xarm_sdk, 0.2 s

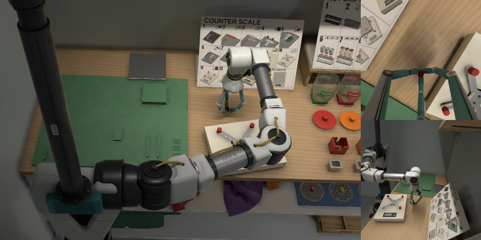R 568 -491 822, 0 0 -100, -99 -11 0, 12, tips 0 -12 198, 10 6 198, -11 7 198. Base. Camera -463 -222 2161, 59 -5 -81, -2 -100 5
arm.set_servo_cartesian([568.1, -490.8, 822.0, 179.9, -0.2, -83.9])
arm.set_gripper_position(59)
arm.move_thumb(0.0, -12.4, 198.2)
arm.move_index(10.2, 6.3, 198.4)
arm.move_middle(-10.9, 6.9, 198.4)
base.move(0.0, 0.0, 0.0)

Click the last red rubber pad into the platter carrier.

arm.set_servo_cartesian([568.1, -491.0, 837.3, 179.9, -0.2, -83.9])
arm.set_gripper_position(0)
arm.move_thumb(0.0, 2.1, 192.8)
arm.move_index(-7.9, -5.5, 190.4)
arm.move_middle(6.1, -6.1, 190.4)
base.move(0.0, -0.1, 0.0)
